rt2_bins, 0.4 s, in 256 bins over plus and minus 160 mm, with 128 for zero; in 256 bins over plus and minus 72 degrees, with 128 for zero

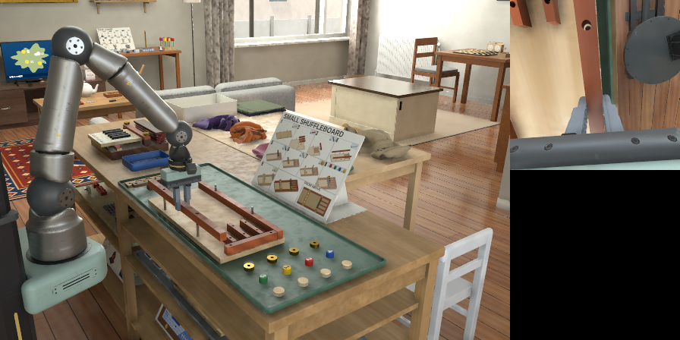R 376 -127 87, 0 0 -100, -96 29 0, 19. Base. Camera -558 -1156 693, 73 59 -34, 63 -78 0

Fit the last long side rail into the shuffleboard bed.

0 128 127 123 128 128 128 254 128 128 128
